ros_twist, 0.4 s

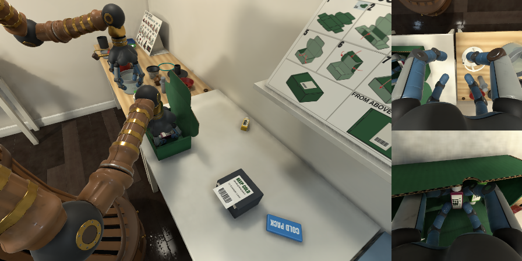R 552 49 30, 26 24 -94, 68 65 35, 48, tips 0 -35 176, 32 2 176, 3 33 176, -32 -1 176. L 475 323 176, 0 0 -100, -71 70 0, 70, tips 0 45 179, 45 0 179, 0 -45 179, -44 0 179. Base. Camera 367 -547 651, 36 62 -70, 88 -47 3

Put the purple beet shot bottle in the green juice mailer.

right_twist: {linear: {x: 0.000, y: 0.000, z: 0.000}, angular: {x: 0.00, y: 0.00, z: 0.00}}
right_gripper: {position: 0.089}
right_thumb: {thumb_x: 0.000, thumb_y: -0.059, thumb_z: 0.005}
right_index: {index_x: 0.051, index_y: -0.003, index_z: 0.005}
right_middle: {middle_x: -0.004, middle_y: 0.042, middle_z: 0.005}
right_ring: {ring_x: -0.042, ring_y: 0.002, ring_z: 0.005}
left_twist: {linear: {x: 0.000, y: 0.000, z: 0.000}, angular: {x: 0.00, y: 0.00, z: 0.00}}
left_gripper: {position: 0.070}
left_thumb: {thumb_x: 0.000, thumb_y: 0.000, thumb_z: 0.000}
left_index: {index_x: 0.000, index_y: 0.000, index_z: 0.000}
left_middle: {middle_x: 0.000, middle_y: 0.000, middle_z: 0.000}
left_ring: {ring_x: 0.000, ring_y: 0.000, ring_z: 0.000}
cmd_vel: {linear: {x: 0.000, y: 0.000}, angular: {z: 0.000}}
